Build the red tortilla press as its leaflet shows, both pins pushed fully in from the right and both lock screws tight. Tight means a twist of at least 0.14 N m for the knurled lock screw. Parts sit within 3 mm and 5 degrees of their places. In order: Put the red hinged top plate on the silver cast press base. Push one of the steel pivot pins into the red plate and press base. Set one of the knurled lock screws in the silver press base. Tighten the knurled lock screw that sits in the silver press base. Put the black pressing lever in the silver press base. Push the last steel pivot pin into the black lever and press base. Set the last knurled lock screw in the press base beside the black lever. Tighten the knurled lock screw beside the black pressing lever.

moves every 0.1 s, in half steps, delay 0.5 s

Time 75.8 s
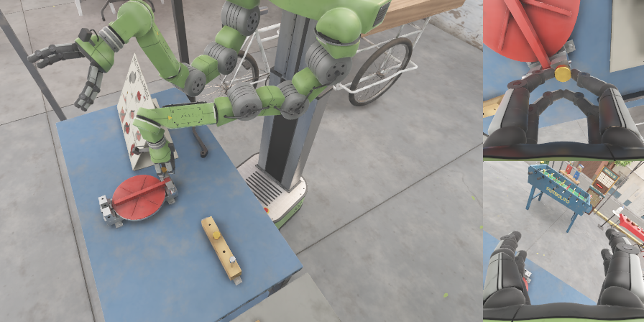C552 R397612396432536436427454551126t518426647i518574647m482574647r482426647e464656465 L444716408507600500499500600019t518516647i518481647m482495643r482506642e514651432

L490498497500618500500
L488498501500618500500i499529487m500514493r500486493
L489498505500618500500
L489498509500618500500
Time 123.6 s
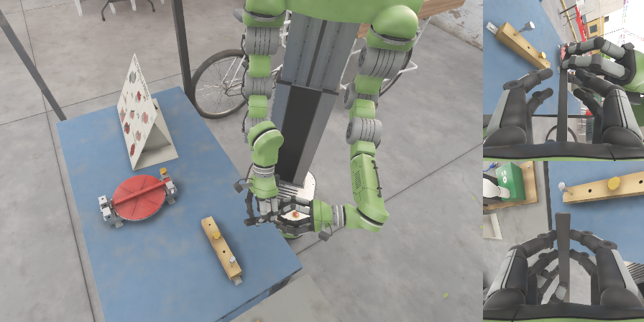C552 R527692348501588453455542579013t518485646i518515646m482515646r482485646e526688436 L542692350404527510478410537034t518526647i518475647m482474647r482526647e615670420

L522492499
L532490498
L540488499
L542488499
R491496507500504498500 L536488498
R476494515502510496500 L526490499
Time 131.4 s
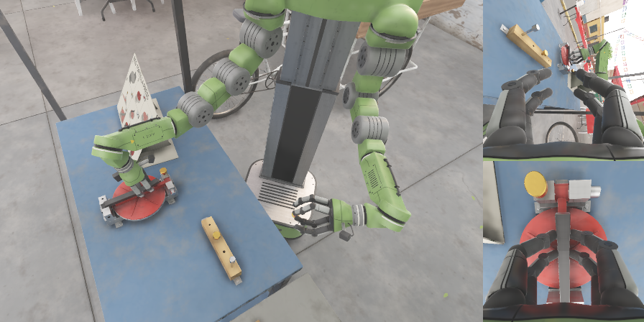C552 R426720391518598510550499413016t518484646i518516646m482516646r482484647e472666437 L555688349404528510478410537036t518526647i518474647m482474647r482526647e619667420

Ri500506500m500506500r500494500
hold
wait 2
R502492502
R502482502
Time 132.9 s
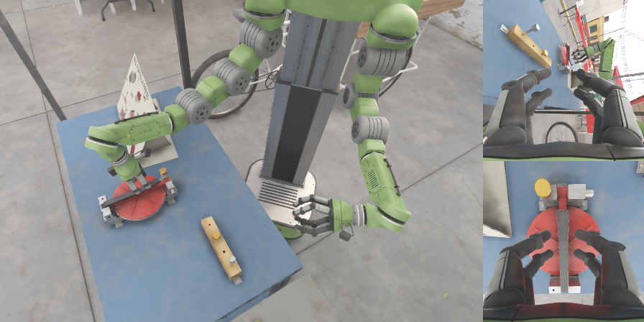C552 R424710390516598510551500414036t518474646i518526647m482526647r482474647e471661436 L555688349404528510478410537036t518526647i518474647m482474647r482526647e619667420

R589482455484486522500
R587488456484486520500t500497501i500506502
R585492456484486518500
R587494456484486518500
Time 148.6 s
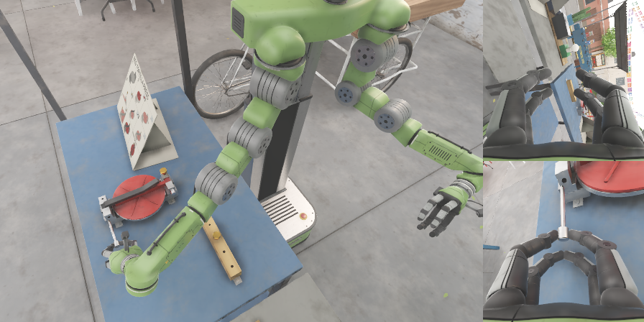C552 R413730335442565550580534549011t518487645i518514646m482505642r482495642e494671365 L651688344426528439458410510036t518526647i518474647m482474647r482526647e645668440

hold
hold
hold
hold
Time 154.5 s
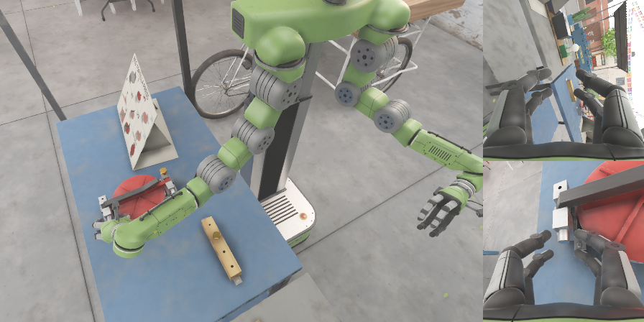C552 R401729358443566548581534548034t518474647i518524646m482525647r482475647e492681380 L651689344426528439458410510036t518526647i518474647m482474647r482526647e645668440

R551448452484496500500t500499500m500501500r500499500
R554442445478496501500
R556440441472494499500
R557440439470492500500
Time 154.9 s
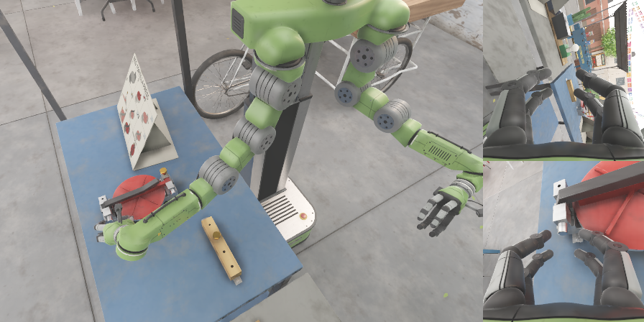C552 R405726354443567548581535548041t518474646i518531648m482526647r482474647e494681380 L651688345426528439458410510036t518526647i518474647m482474647r482526647e645668440

R557438439470492500500
R555440439468490498500
R555440439465488496500
R555440437465486496500
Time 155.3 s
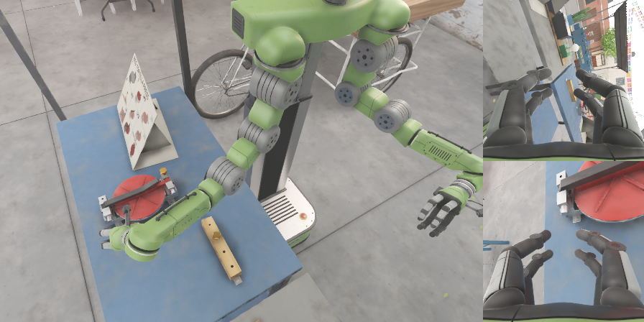C552 R417714341441573536579542545038t518474647i518527647m482526647r482474647e500681379 L651688345426528439458410510036t518526647i518474647m482474647r482526647e645668440

R553440439467486496500
R552444442467484494500
R543452451471486493500
R530466466479490496500
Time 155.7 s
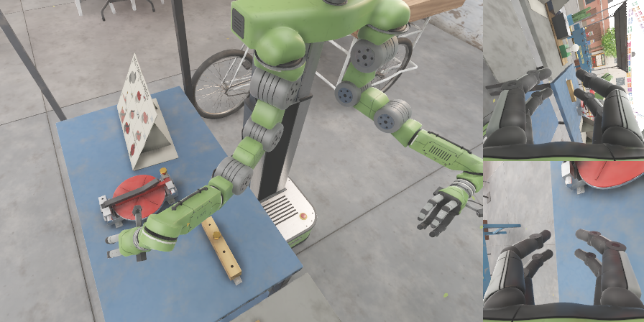C552 R429701327440579513576552539038t518473647i518527647m482527647r482473647e506680379 L651688344426528439458410510036t518526647i518474647m482474647r482526647e645668440

R518480482488494497500
R507492495494496499500
hold
hold
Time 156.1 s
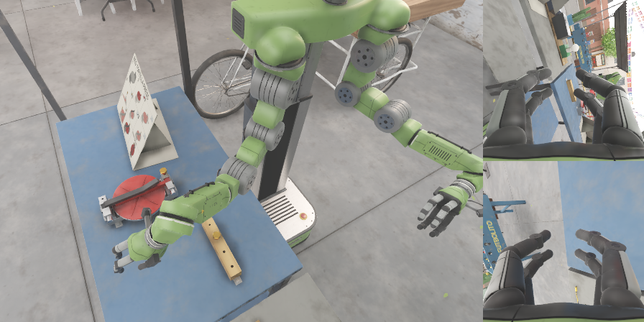C552 R441689313443581486574558534038t518473647i518527647m482527647r482473647e509679378 L651688344426528439458410510036t518526647i518474647m482474647r482526647e645668440

hold
B496502497
B485506489
B471512479
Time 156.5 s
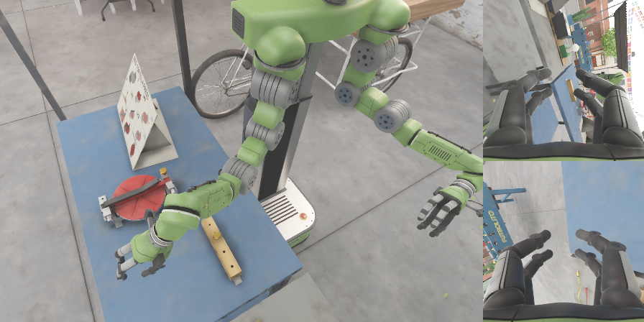C552 R444686308445580478573560533038t518473647i518527647m482527647r482473647e510679378 L651688344426528439458410510036t518526647i518474647m482474647r482526647e645668440

B459517471
B455519467
B457518469
B467514476
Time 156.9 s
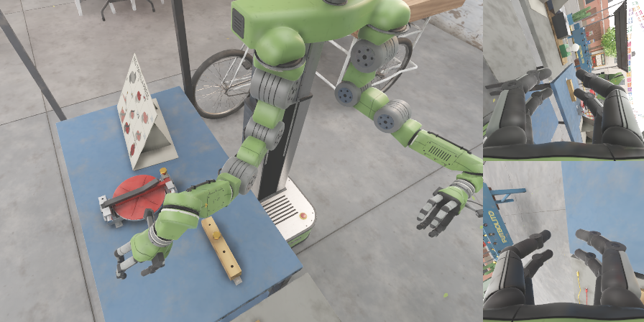C552 R443686310444580478573560532038t518473647i518527647m482527647r482473647e510679379 L650689345426528439458410510036t518526647i518474647m482474647r482526647e645668440

R506504485 B481508486
B491501492
B486494488
B471489477
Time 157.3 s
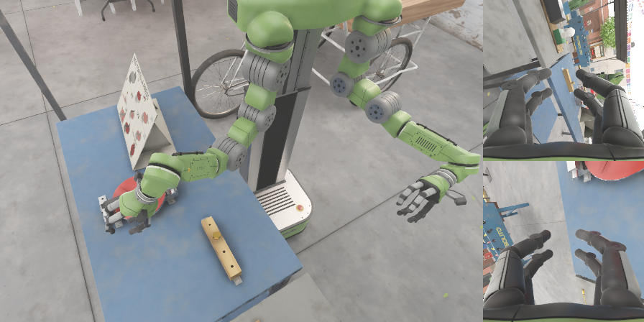C552 R427685342443580483576560525038t518473647i518527647m482527647r482473647e501679401 L637688358421527446459410515036t518526647i518474647m482474647r482526647e641668452

B459487469
B454486466
B457487468
B470490477
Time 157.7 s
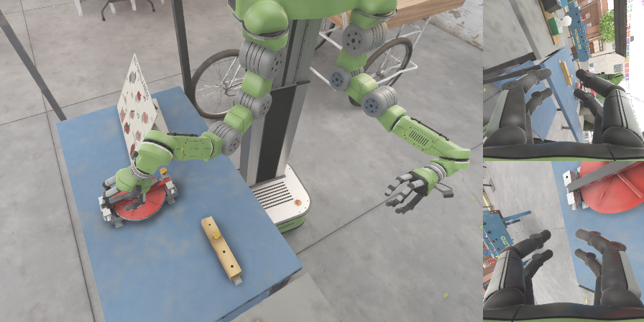C552 R421685356442580486577560522038t518473647i518527647m482527647r482473647e496679415 L631689363418527450460410516036t518526647i518474647m482474647r482526647e639668458

B487496489
hold
hold
hold
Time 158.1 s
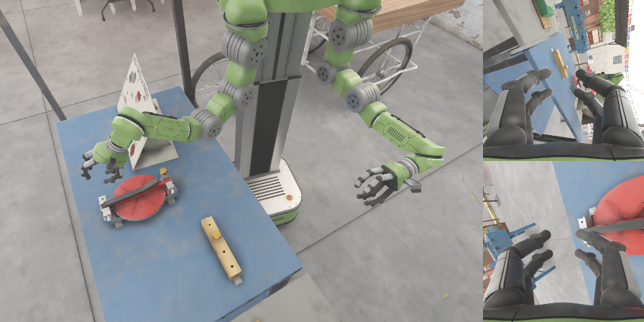C552 R396686385441580491579560514038t518473647i518527647m482527647r482473647e479679434 L605687372414528457461410520036t518526647i518474647m482474647r482526647e625668465

hold
hold
hold
hold
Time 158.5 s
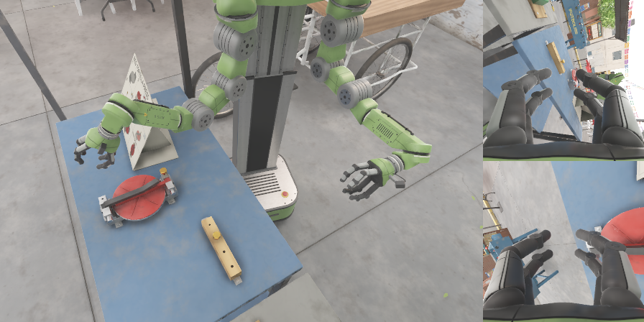C552 R390686393441580493579560513038t518473647i518527647m482527647r482473647e472679443 L599689374413527460462410521036t518526647i518474647m482474647r482526647e619668467

hold
hold
R510492499500494496500
R520488498499486492500
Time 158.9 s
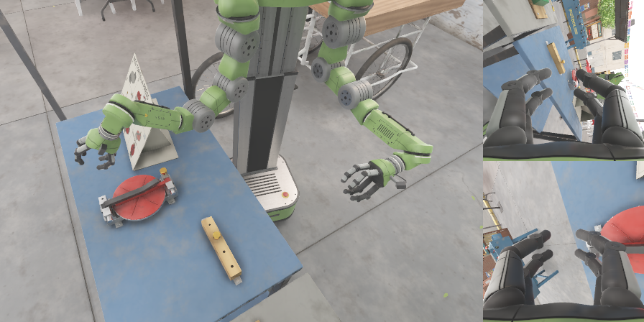C552 R390686394441580493579560512038t518473647i518527647m482527647r482473647e472679443 L599688375413528460462410521036t518526647i518474647m482474647r482526647e619668468

R545502487500480486500
R571518474502476482500
R586528464504474481500
R590532461504476483500
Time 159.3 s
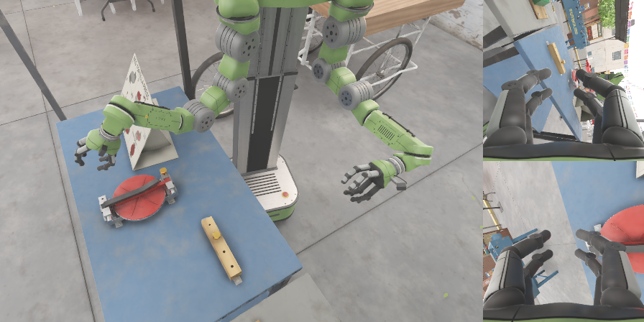C552 R391686392441580493579559513038t518473647i518527647m482527647r482473647e472679443 L600689374413528460462410521036t518526647i518474647m482474647r482526647e619668468

R590532461504476483500
R590532463504476483500
R588530464504478483500
R590528463504478483500
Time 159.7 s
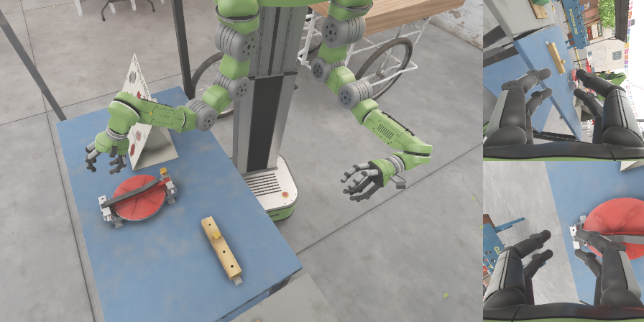C552 R402688388452586485582550526038t518473647i518527647m482527647r482473647e474678444 L599688374413528460462410521036t518526647i518474647m482474647r482526647e619668468

R590526461506478485500
R592524461507480487500
R592520461507480487500
R592518461506478485500
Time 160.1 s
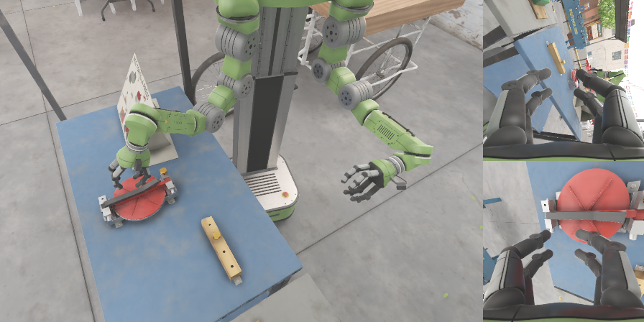C552 R423696379466592481581540543038t518473647i518527647m482527647r482473647e481680444 L599688374413528460462410521036t518526647i518474647m482474647r482526647e619668468

R592516461506478485500
R592516461509478487500
R592514461509478487500
R594512461509480487500
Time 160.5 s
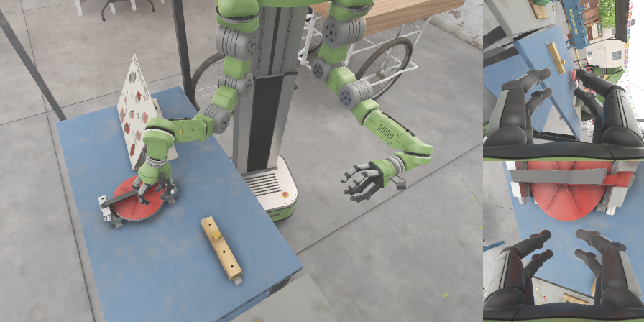C552 R440701371477595481577530555038t518473647i518527647m482527647r482473647e486680442 L599688374413528460462410521036t518526647i518474647m482474647r482526647e619668468

R594508459509480489500
R594508459509478489500
R592514461511476487500
R586520464511478489500
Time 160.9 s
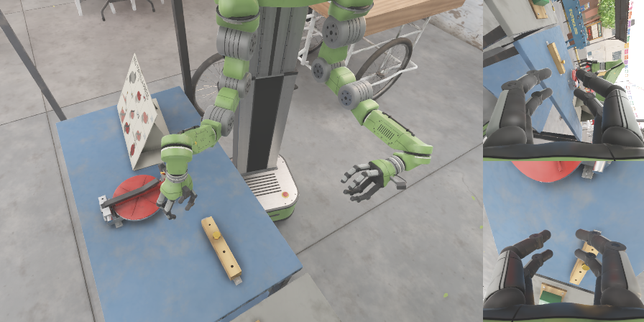C552 R463706361490598485568518571038t518473647i518527647m482527647r482473647e491678437 L599688374413528460462410521036t518526647i518474647m482474647r482526647e619668468

R563524472505486493500
R537528486500494496500
R514518496
hold
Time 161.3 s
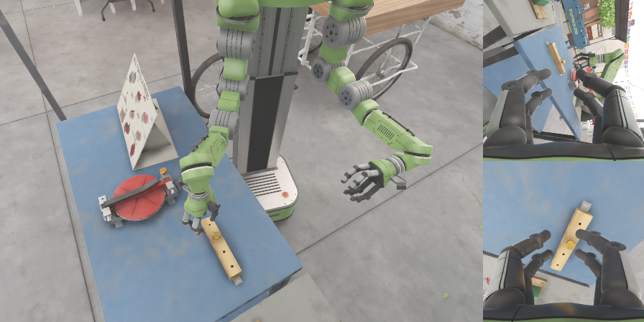C552 R482708353499600491559508580038t518473647i518527647m482527647r482473647e496675429 L599688374413528460462410521036t518526647i518474647m482474647r482526647e619668468

hold
R498498502500500500500
hold
hold
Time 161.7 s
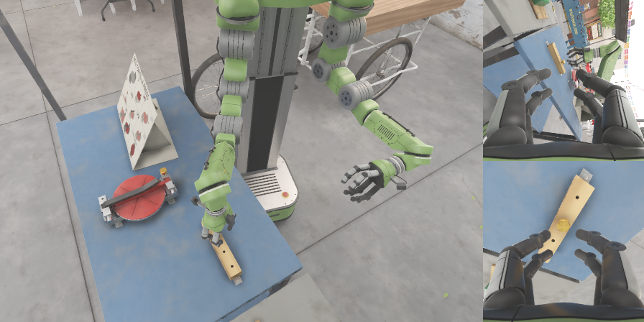C552 R497715346506600497549500587038t518473647i518527647m482527647r482473647e500674422 L599689374413528460462410521036t518526647i518474647m482474647r482526647e619668468

hold
hold
R498498504
hold
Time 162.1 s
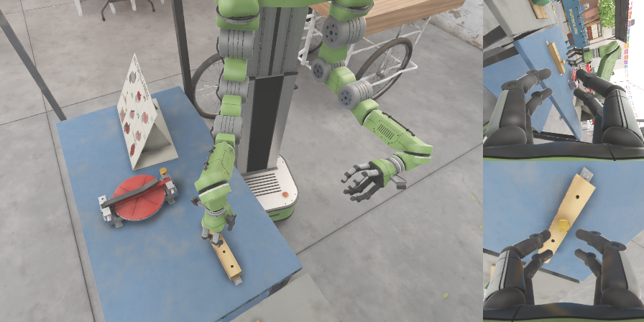C552 R496714346506600496550500587038t518473647i518527647m482527647r482473647e500674422 L599688374413527460462410521036t518526647i518474647m482474647r482526647e619668468

R498498502
hold
hold
hold
R500510504
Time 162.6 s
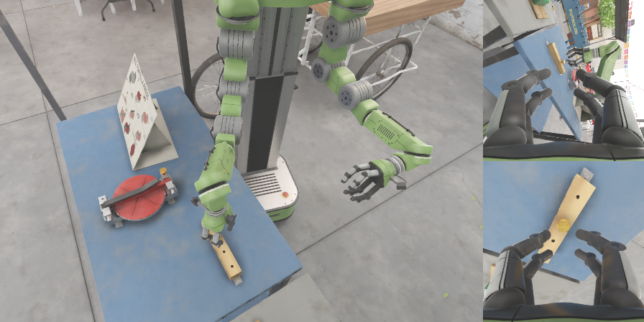C552 R496714346506600496550500587038t518473647i518527647m482527647r482473647e500674422 L599688374413527460462410521036t518526647i518474647m482474647r482526647e619668468

R502522504
R502528504
R502526502
R502526502
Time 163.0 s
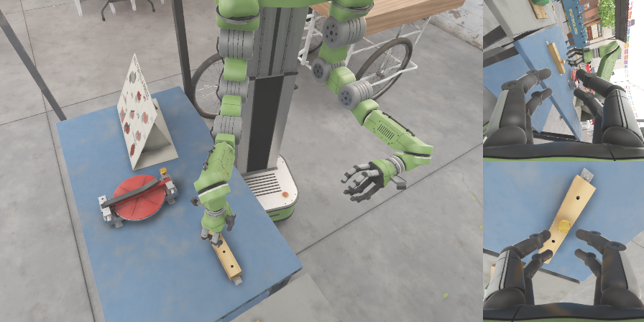C552 R496715346506600496550500587038t518473647i518527647m482527647r482473647e500674422 L599688374413527460462410521036t518526647i518474647m482474647r482526647e619668468

R502522502
R500516502
R500510502
hold
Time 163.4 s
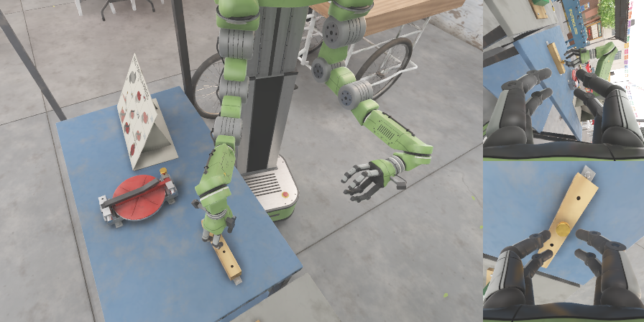C552 R496719346506600497549500587038t518473647i518527647m482527647r482473647e500677423 L599688374413527460462410521036t518526647i518474647m482474647r482526647e619668468

hold
hold
Rt500505500i500494500m500494500r500506500
Rt500511500i500489500m500489500r500511500
